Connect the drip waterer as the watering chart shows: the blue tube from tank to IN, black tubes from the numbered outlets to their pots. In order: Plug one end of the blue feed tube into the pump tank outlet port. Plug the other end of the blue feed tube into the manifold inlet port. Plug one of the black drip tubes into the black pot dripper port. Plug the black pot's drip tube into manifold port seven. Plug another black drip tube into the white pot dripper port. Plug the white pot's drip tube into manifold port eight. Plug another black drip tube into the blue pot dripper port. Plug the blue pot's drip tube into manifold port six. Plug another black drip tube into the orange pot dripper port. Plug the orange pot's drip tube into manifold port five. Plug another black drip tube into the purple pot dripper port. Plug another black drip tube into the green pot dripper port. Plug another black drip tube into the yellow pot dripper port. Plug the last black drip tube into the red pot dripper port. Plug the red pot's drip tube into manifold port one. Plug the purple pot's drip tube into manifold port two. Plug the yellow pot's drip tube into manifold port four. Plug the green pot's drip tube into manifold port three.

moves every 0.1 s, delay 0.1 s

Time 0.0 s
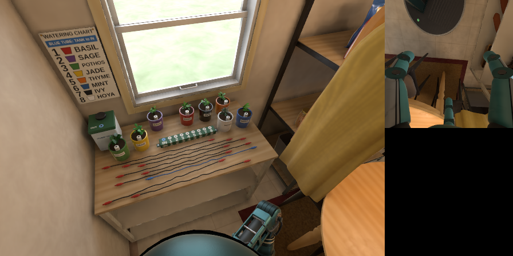C549 R562719282500600500511500599148t500416653i573542653m427542653e517648256 E506548

hold
Rt500506500i495497500m505497500
Rt500512500i490494500m510494500
Rt500511500i490494500m510494500
Rt500509500i491495500m509495500
Rt500506500i491495500m509495500
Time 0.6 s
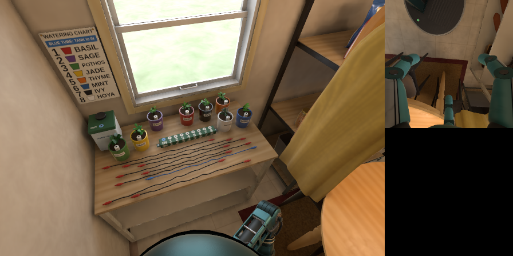C549 R562719282500600500511500599128t500427653i563536653m437536653e517648256 E506548

Rt500505500i491495500m509495500
Rt500505500i491495500m509495500
Rt500507500i491495500m509495500
Rt500508500i491495500m509495500
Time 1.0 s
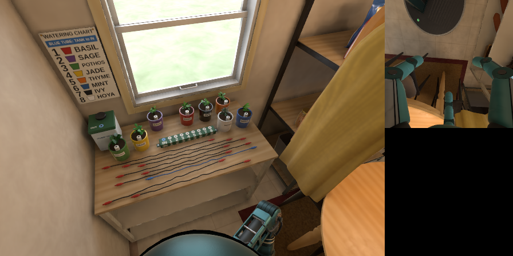C549 R562719282500600500511500599108t500435653i552530653m448530653e517648256 E506548

Rt500508500i490494500m510494500 B502500498
Rt500508500i490494500m510494500 B509500493
Rt500508500i490494500m510494500 B520500484
R501500502t500508500i490494500m510494500 B532499475
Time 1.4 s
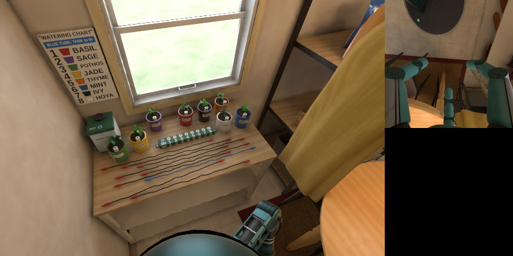C548 R562719283500600501511499599083t500445653i541524653m459524653e517648256 E506548

Rt500508500i489494500m511494500 B542499466
Rt500511500i489494500m511494500 B551498460
R501501502t500512500i489493500m511493500 B558498454
Rt500513500i489494500m511494500 B563497449
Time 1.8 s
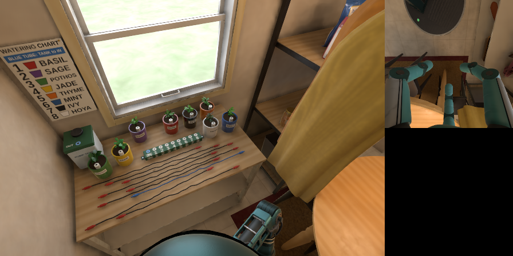C549 R563719282500600500511500599057t500456653i529516653m471516653e516648253 E506548

Rt500513499i494497499m506497499 B567497446
Rt500513499i496497499m504497499 B569496445
Rt500505499i496498498m504498498 B569496446
Rt500511496i483490492m517490492 B567497448
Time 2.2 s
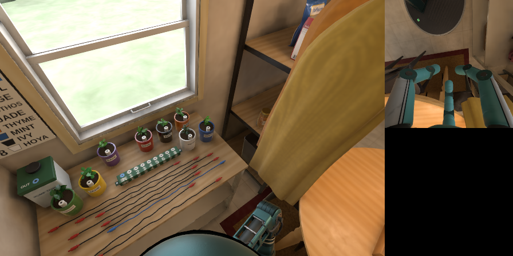C549 R563719282500600500511500599034t500472652i520512652m480512652e516648253 E506548

Rt500503500i499500500m501500500 B563497452
Rt500502501i503502502m497502502 B557497455
Rt500500502 B550498461
Rt500507497i491495496m509495496 B540499471
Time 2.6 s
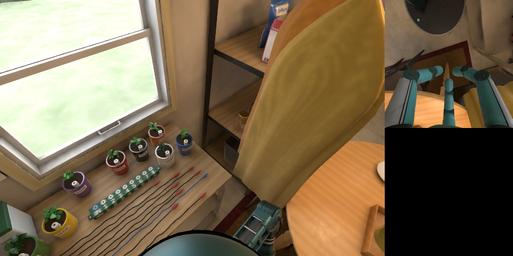C549 R563719281500600500511500599025t500476652i517510651m483510651e516648252 E506548

Rt500501501i501501501m499501501 B529499478
Rt500499501 B517499485
R499499498 B507499495
B501499505
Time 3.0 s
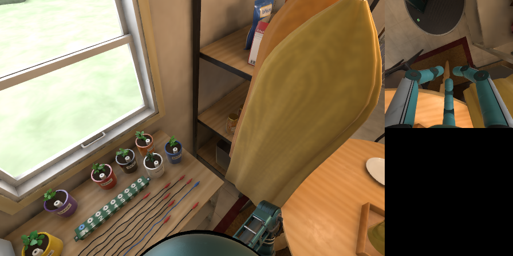C549 R562720281500600500511500599025t500478652i517510652m483510652e517648254 E506548

B500499515
B501499526
B501500538
B501500548
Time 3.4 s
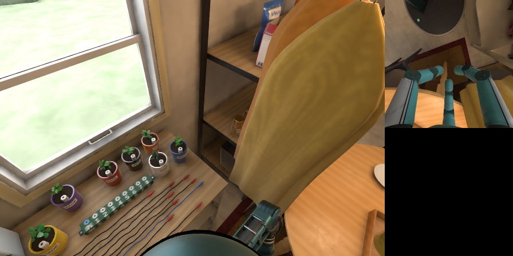C548 R562719283500600500511500599027t500478652i519511653m481511653e517648256 E506548

R499500501 B502500556
B503500563
B503500570
B503500576
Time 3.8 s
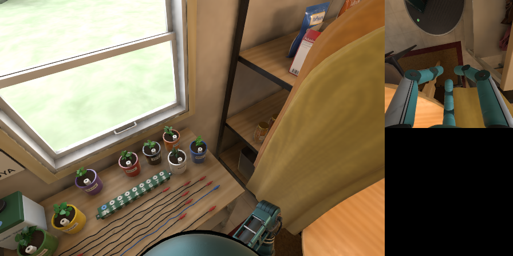C549 R562719282500600500511500599027t500478652i519511653m481511653e518648255 E506548

R500500501 B503500580
B503500582
B503500584
B503500583
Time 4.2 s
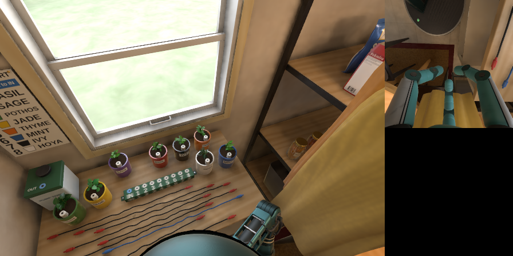C549 R562719282500600500511500599027t500478652i519511653m481511653e518648255 E506548

B503500582
B503500578
B503500573
B502500567
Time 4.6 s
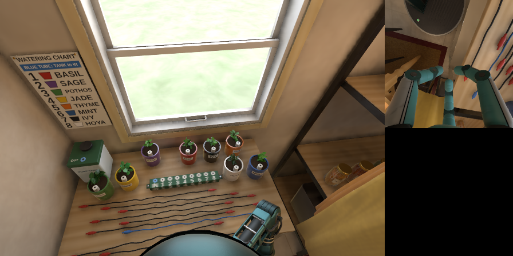C549 R562719282500600500511500599027t500478652i519511653m481511653e518648255 E506548

B502500559
B502500550
R500500499 B502500541
B501499531
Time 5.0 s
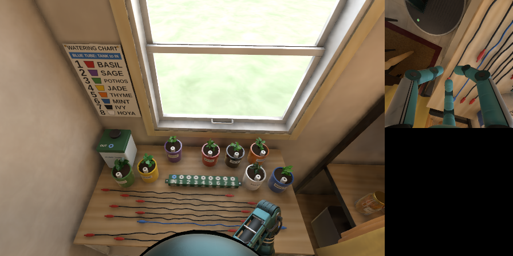C549 R562719282500600500511500599027t500478652i519511653m481511653e517648255 E506548

B501499521
B501499509
R501500499
hold
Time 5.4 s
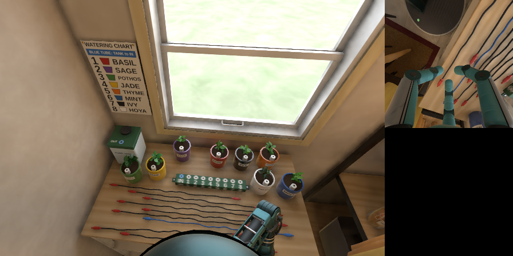C549 R562719282500600500511500599027t500478652i519511653m481511653e517648256 E506548

hold
hold
R501498505503499499500 B500500500
R499497510506499497500
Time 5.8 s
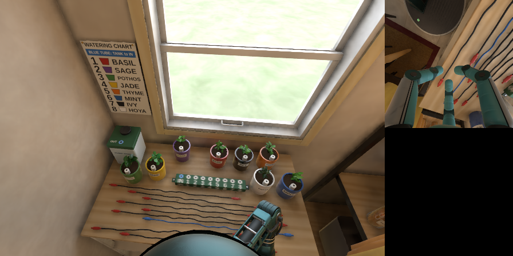C549 R562719282500600500511499599027t500478652i519511653m481511653e517648256 E506548

R490502518511502497500
R478508525515505498500
R466512529517511501500
R458511531517516504500
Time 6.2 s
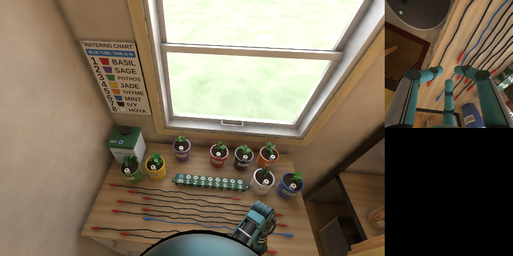C549 R557721291504598517515482597027t500478652i519511653m481511653e512649253 E506548

R453507529515520507500
R452504526512523511500
R451501523509524514500
R451498521506523516500
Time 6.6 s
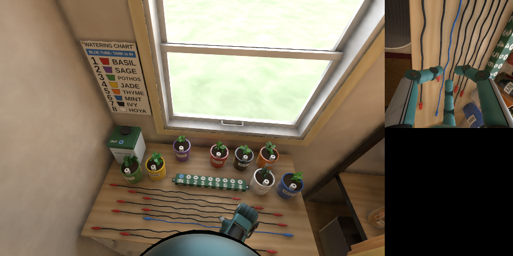C549 R537724303502594535546468583027t500478652i519511653m481511653e506650247 E506548

R450495519503522518500
R450493516500522520500
R450491515497521521500
R450489513495520522500
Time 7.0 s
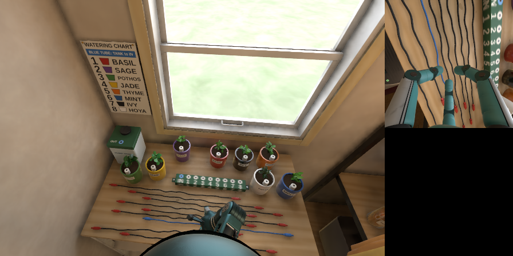C549 R516721311491592538576482562027t500478652i519511653m481511653e504650244 E506548

R450487512493519522500
R450486510491518523500
R451484509489517524500
R452482507487515524500
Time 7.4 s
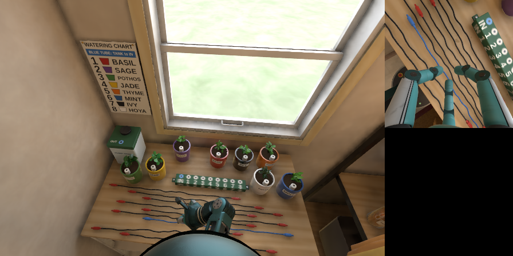C549 R495716315472591532591514539027t500478652i519511653m481511653e503650244 E506548

R452481506484514524500
R454480505483513523500
R457480504483511522500
R462482502483509520500
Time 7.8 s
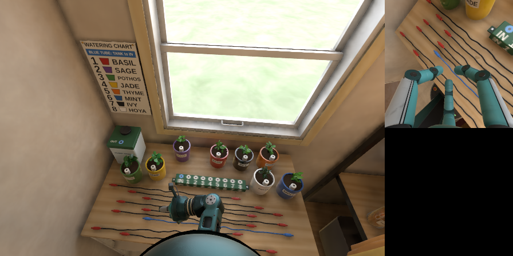C549 R475708317449584520586549513027t500478652i519511653m481511653e504650246 E506548

R468486501485506517500
R475490501488505514500
R483496501492503509500
R490501501496502505500
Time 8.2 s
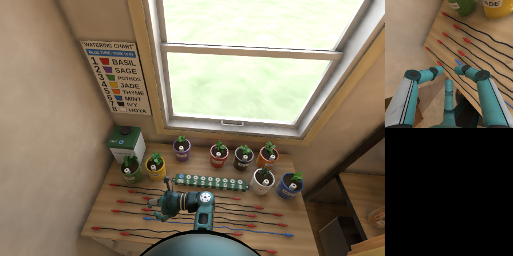C549 R462702317433574509573568494027t500478652i519511653m481511653e504650250 E506548

R495503500
hold
R500500500500500500500
hold
hold
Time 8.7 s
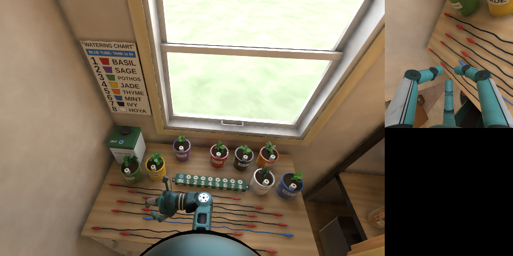C549 R460703318431572508571569492027t500478652i519511653m481511653e504650251 E506548

R501501500
R500504500e500504500
R500510500e500510500
R500517500e500517500
R500524500e500521502
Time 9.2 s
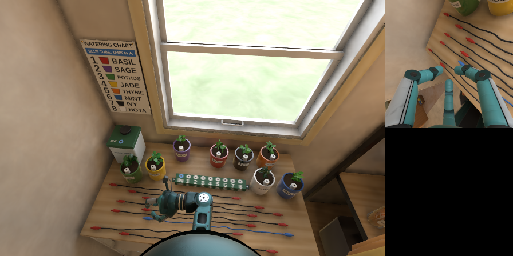C549 R460703318431572508572569492027t500478652i519511653m481511653e504650251 E506548

R500527500e500522502
R500525500e500522501
R500523500e500522501
R500521500e500522500
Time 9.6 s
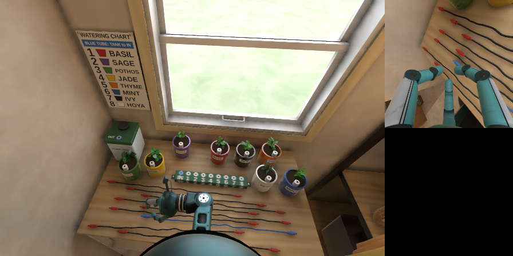C549 R460705318431572508571569492027t500478652i519511653m481511653e504650251 E506548

R500520500e500522500
R500521500e500521500
R500521499e500521500
R500520500e500521500
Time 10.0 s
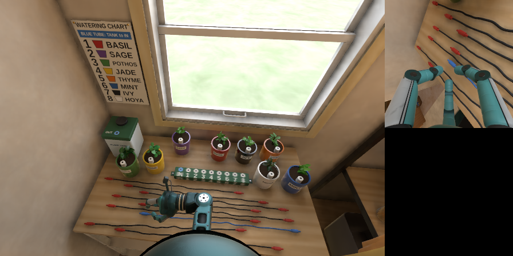C549 R460705318431572508572569492027t500478652i519511653m481511653e504650251 E506548

R500520500e500521500
R500518500e500521499
R500513500e500520497
hold
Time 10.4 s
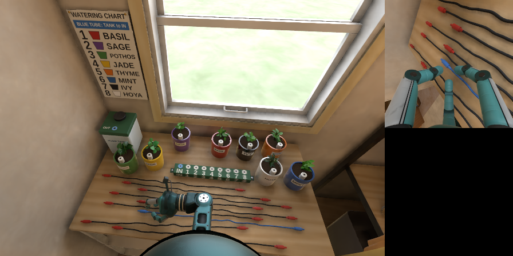C549 R460705318431572508572569492027t500478652i519511653m481511653e504650251 E506548

hold
hold
hold
hold
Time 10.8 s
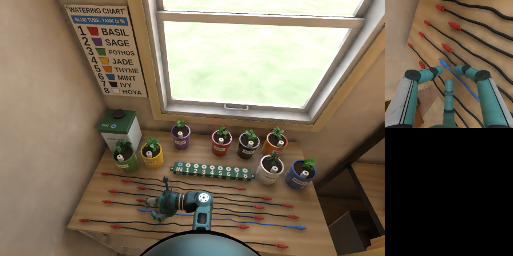C549 R460703318431572508572569492027t500478652i519511653m481511653e504650251 E506548

hold
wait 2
R494503499
R488506498
R485507497
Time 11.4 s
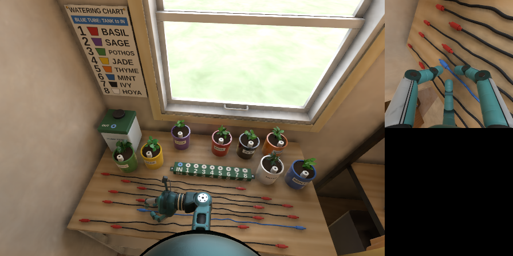C549 R458704317431572508572569492027t500478652i519511653m481511653e504650251 E506548

R485506497499500500500
R485506497
R485507498
R487508500
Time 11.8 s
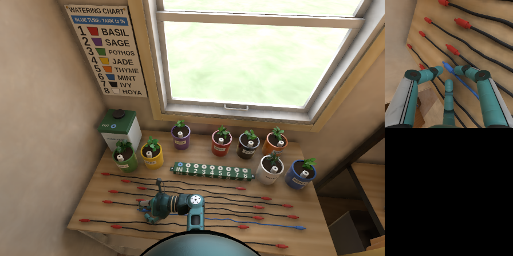C549 R452707316431572507572569491027t500478652i519511653m481511653e503650250 E506548

R489510500
R491511499i503502501
R493512498i505503502
Ri507504503
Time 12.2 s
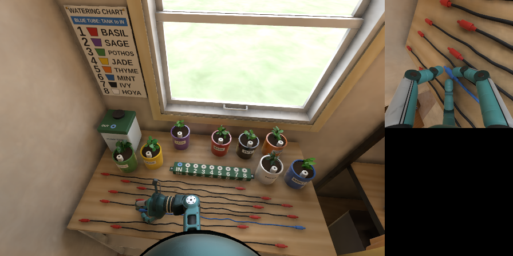C549 R448708318431572509571570492023t500478652i514508650m483510652e502650252 E506548

R495511497i508505504m497502501
Ri510506505m496502501
Ri511506506m495503502
Ri512507507
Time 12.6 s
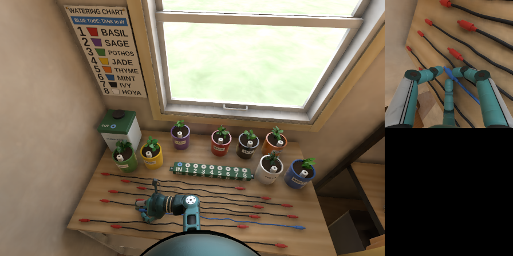C548 R448708318431572509571570492022t500478652i514508649m484510651e502650253 E506548

Ri513508507m494503503
Ri514508508m493504503
Rt500505500i505503505m500500502
Rt500511500i498499504m506497502
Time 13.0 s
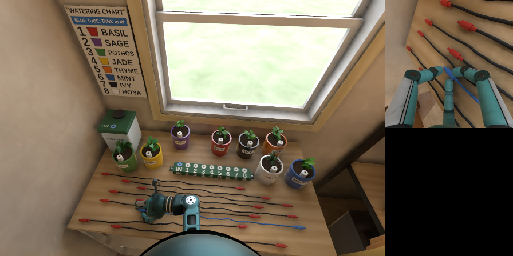C548 R448708318431572509571570492022t500478652i514508650m483510651e502650253 E506548

Rt500503499i502501502m502499500
Rt500512494i488493494m515491492
Rt500523486i474485481m529483478
Rt500531479i465480470m538478466
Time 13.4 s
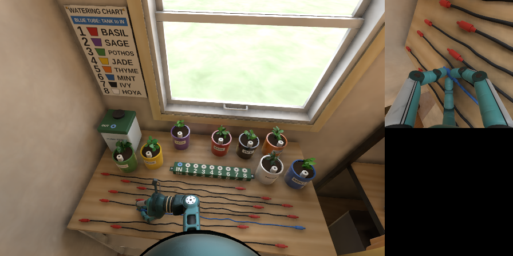C549 R448709318431572509571570492008t500489649i510506648m488507651e502650252 E506548

Rt500521485
Rt500517488
Rt500514490m535480468
hold
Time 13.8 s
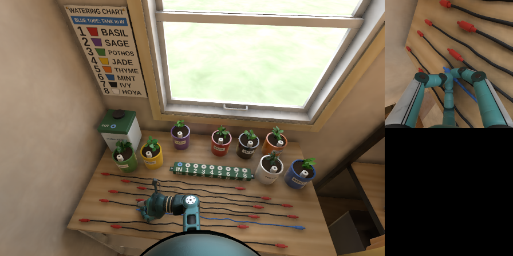C549 R447709318431572509571570492000t500500643i510506649m490506650e502650253 E506548

hold
hold
hold
Rt500494500
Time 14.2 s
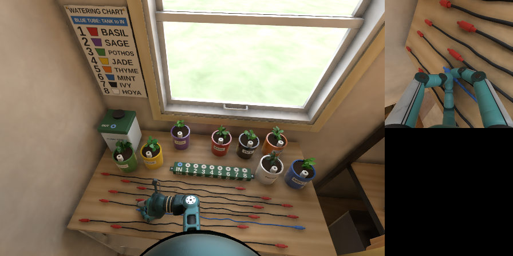C549 R448709318431572509571570492000t500500643i510506649m490506650e502650253 E506548

Rt500490500
Rt500488500
Rt500497501
Rt500504500
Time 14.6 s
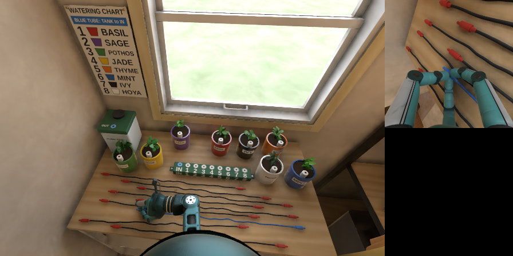C549 R448709318431572509571570492006t500490643i510506649m490506650e502650253 E506548

Rt500506500
hold
hold
hold
R497503495
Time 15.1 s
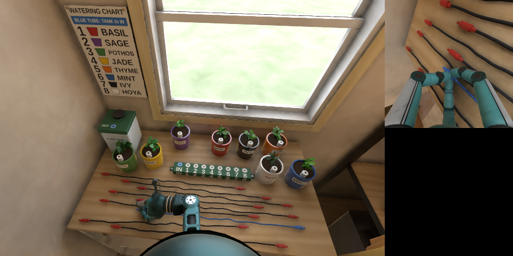C549 R448709318431572509571570493002t500495644i510506649m490506650e502650253 E506548

R498496495
R498483499500498500500
R499469506504496499500
R498459516510492497500
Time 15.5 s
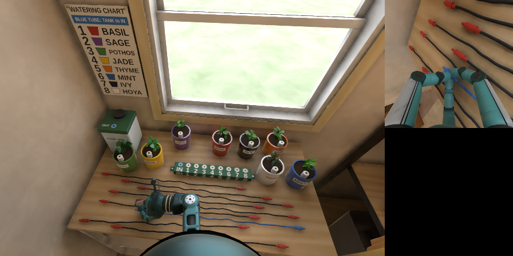C549 R448704317431572508572569494002t500495644i510506650m490506650e503650250 E506548

R494455526516488494500
R489458533521484493500
R485463536523483492500
R483467538523483491500
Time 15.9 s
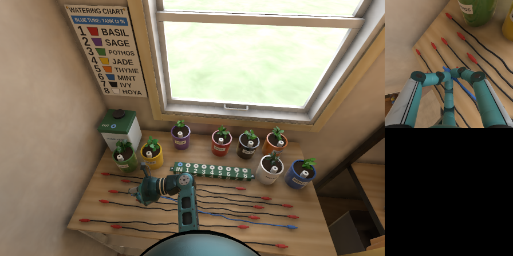C549 R444686328436575514576560524002t500495644i510506650m490506650e501649257 E506548

R483469538523482491500
R483471538523482490500
R482471539523482490500
R481471539522482489500
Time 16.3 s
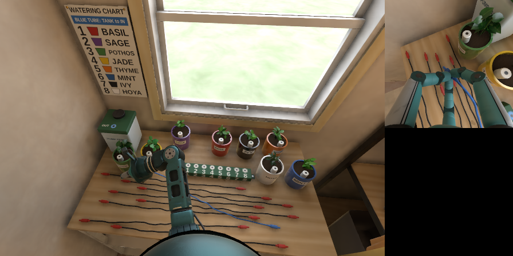C549 R437674345442578524572535560002t500495644i510506650m490506650e497644274 E506548

R480471539522482489500
R480470539522483488500
R480469538521483487500
R480467537521483487500
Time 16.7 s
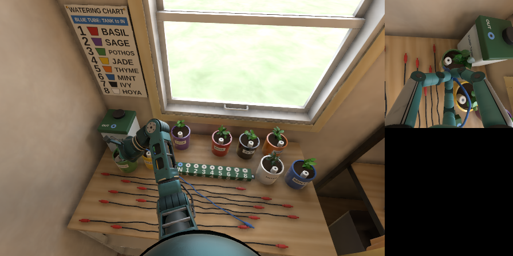C549 R429661361447577535556501583002t500495644i510506650m490506650e489633292 E506548

R480467536520483486500
R481466535520483485500
R481464534520483485500
R482463532519483485500
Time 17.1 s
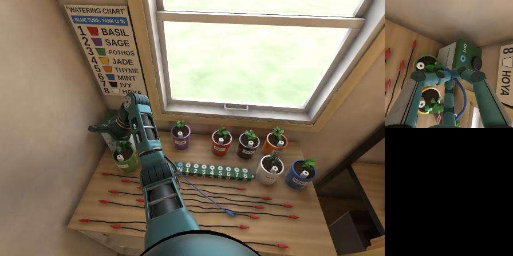C549 R421647377453576545531466589002t500495644i510506650m490506650e479617306 E506548

R484462530519483484500
R486462527519482483500
R486463524519482483500
R488466521518484485500
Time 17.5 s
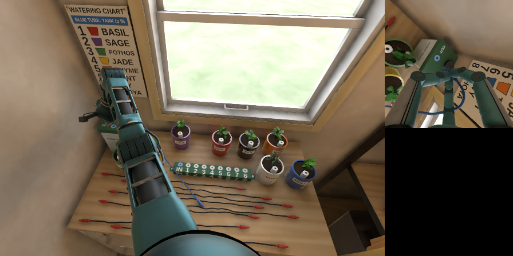C549 R415632389457573554497440580002t500495644i510506650m490506650e469597314 E506548

R491471517516486486500
R493477513513488488500
R495483510510490491500
R497494506507493494500
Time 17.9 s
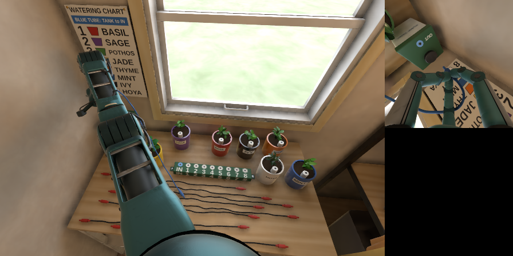C549 R411620396459568560470427562002t500495644i510506650m490506650e462582316 E506548

R499502503504497496500
hold
hold
R500500500500500500500
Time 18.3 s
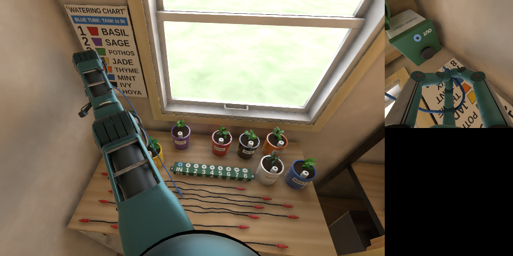C549 R411620398459567562464426557002t500495644i510506650m490506650e461580316 E506548

hold
hold
hold
hold
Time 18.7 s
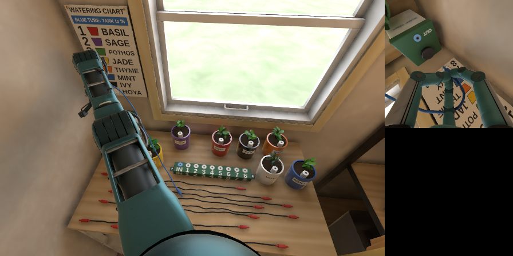C549 R410620398459567562464426557002t500495644i510506650m490506650e460579316 E506548

hold
R500503500
R500509500e500508500
R500516500e500516500
R500522500e500522500
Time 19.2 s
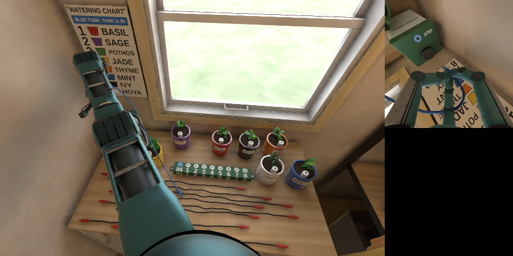C549 R410621398459567562464426557002t500495644i510506650m490506650e460580316 E506548

R500525501e501524500
R500527500e501525500
R501524500e500524500
R500522500e500523500
